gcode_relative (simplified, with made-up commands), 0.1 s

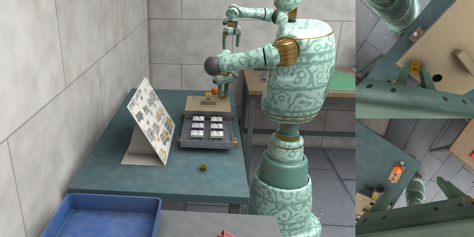R 420 -398 309, 1 0 -100, -50 -87 -1, 110. L 368 -11 115, 0 -1 -100, 69 73 0, 27. Base. Camera -67 1894 792, 32 -86 -39, -94 -35 0

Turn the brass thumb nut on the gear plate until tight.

T2 G91 G1 X-0.1 Y0.0 Z0.0 A0.2 B-0.5 C-11.5 S0.0
